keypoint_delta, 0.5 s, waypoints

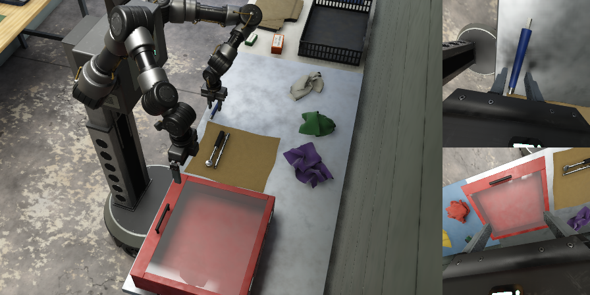R -139 1132 870, 0 100 0, 36 0 93, 110. L -67 1517 1502, 0 100 0, 94 0 -35, 36. Base. Camera 1545, -2 77 64, 100 3 0

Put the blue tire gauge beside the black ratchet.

R500500500 L499512499500500500500501500 B500500500
